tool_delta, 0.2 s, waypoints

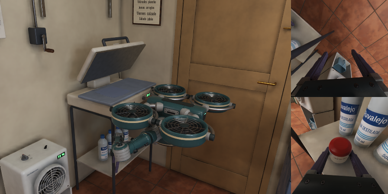R -164 1108 1651, -84 52 -19, -22 1 98, 61. L -172 943 1286, -14 98 10, 31 14 -94, 80. Camera 1456, 1 33 94, 100 -3 0

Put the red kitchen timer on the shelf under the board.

R490501513500500500492 L500500500500500500500
